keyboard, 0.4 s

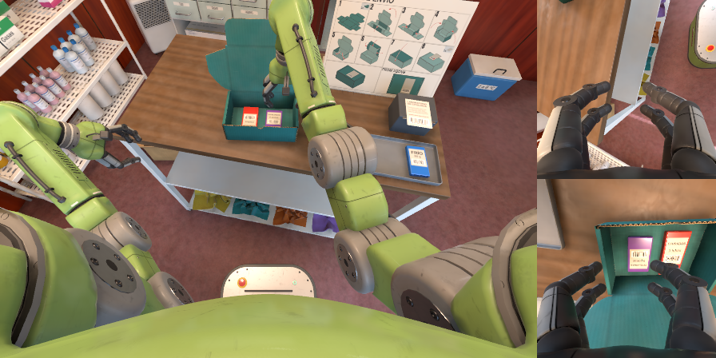R 50 504 528, 1 99 11, -100 1 5, 66, tips 18 -41 146, 18 41 147, -18 40 146, -18 -40 146. L -402 554 378, 38 86 35, 0 38 -93, 44, tips 19 29 146, 18 -30 147, -18 -30 146, -18 29 146. Base. Head 0 63. Camera 630, 0 89 45, 100 0 0

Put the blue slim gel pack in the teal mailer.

R> d87 r7 s25 e1 x1
